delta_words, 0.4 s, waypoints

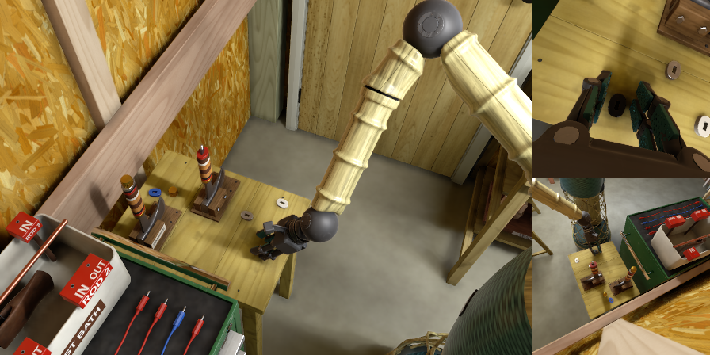R -2 1184 596, -56 81 17, 30 0 95, 40. Camera 1215, 0 82 57, 100 0 0

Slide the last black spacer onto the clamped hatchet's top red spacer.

R right 0 close 24
